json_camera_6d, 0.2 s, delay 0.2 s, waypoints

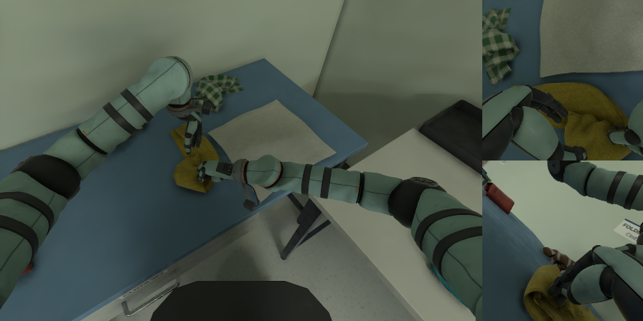R -112 50 618, -60 33 73, -76 -51 -40, 0, tips 11 48 99, 17 36 103, 4 32 101. L -132 -38 599, -10 93 36, -15 35 -93, 45, tips 13 -11 104, 17 -68 105, 4 -68 105. Base. Head 0 48. Camera 1365, 0 -57 -82
{"right": {"position": [-0.112, 0.050, 0.618], "rotation": [-0.242, 0.795, -0.556, -0.765, -0.509, -0.395], "gripper": 0.000, "thumb": [0.011, 0.048, 0.099], "index": [0.017, 0.036, 0.103], "middle": [0.004, 0.032, 0.101]}, "left": {"position": [-0.132, -0.038, 0.599], "rotation": [0.983, 0.151, -0.101, -0.149, 0.347, -0.926], "gripper": 0.045, "thumb": [0.013, -0.011, 0.104], "index": [0.017, -0.068, 0.105], "middle": [0.004, -0.068, 0.105]}, "base": [0.000, 0.000, 0.000], "head": [0.000, 0.839]}

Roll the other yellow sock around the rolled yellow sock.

{"right": {"position": [-0.112, 0.050, 0.617], "rotation": [-0.251, 0.793, -0.555, -0.763, -0.515, -0.390], "gripper": 0.000, "thumb": [0.017, 0.066, 0.088], "index": [0.014, 0.019, 0.092], "middle": [0.004, 0.027, 0.098]}, "left": {"position": [-0.138, -0.026, 0.588], "rotation": [0.983, 0.150, -0.102, -0.169, 0.544, -0.822], "gripper": 0.044, "thumb": [0.013, -0.011, 0.104], "index": [0.017, -0.068, 0.105], "middle": [0.004, -0.068, 0.105]}, "base": [0.000, 0.000, 0.000], "head": [-0.009, 0.837]}
